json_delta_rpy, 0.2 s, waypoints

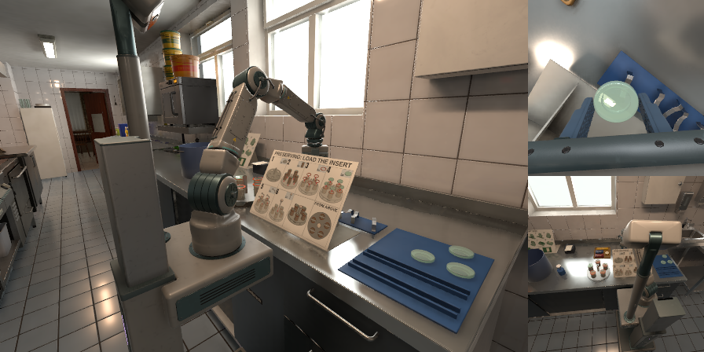R 598 94 163, 0 -1 -100, 68 -73 0, 57. Base. Camera -233 -610 429, 59 76 -25, 79 -62 -3

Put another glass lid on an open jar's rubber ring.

{"arm": {"position": {"x": -20.9, "y": 118.8, "z": 16.0}, "rotation": {"roll": 0.4, "pitch": 0.0, "yaw": -0.8}, "grip": 0.45}, "base": {"forward": 0.0, "left": 0.1, "turn_left": 0.0}}
